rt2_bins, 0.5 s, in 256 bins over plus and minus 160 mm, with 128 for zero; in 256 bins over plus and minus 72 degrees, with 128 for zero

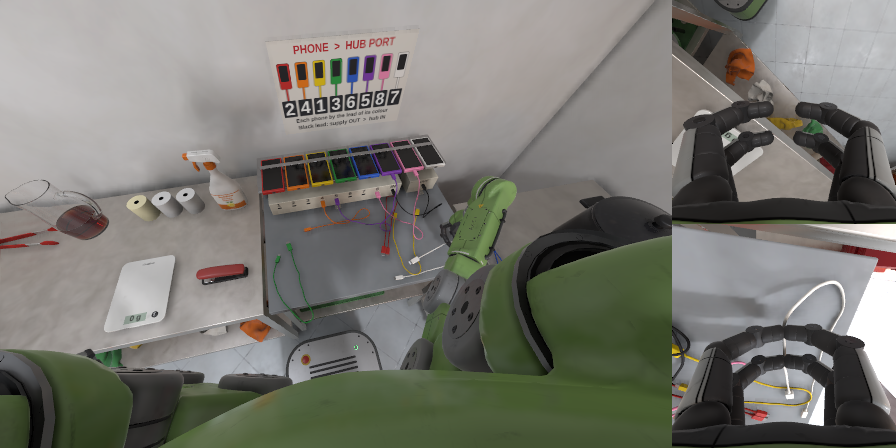R 367 -480 38, -3 0 -100, -99 -14 3, 0, tips 19 -5 132, 18 6 132, -18 5 132, -18 -6 131. L 176 554 104, 0 0 -100, -71 71 0, 21, tips 18 18 131, 18 -18 130, -18 -19 130, -18 19 131. Base. Camera 99 -14 733, 52 -11 -85, -20 -98 0

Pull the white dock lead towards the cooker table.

0 139 101 99 128 125 131 255 128 128 128 128 128 128 128 128 128 128 128 128 128 128 128 128 128 128 214 128 128 128 128 128 128 128 128 128 128 128 128 128 128 128
